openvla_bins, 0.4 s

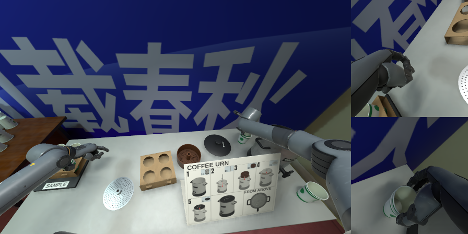R 486 95 795, 1 75 66, 88 -32 35, 70, tips 17 4 124, 27 90 125, 6 90 125, -13 40 64. L -419 224 619, 0 76 65, -35 61 -71, 0, tips 35 -77 95, 30 -110 121, 6 -40 65, -13 -38 60. Base. Camera 708, 0 -75 -66

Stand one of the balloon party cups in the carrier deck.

129 110 112 128 128 128 141 128 129 128 128 126 128 128 127 128 128 128 126 128 128 128 128 128 128 0 128 128 128 128 128 128 128 128 128 128 128 128 128 128 128
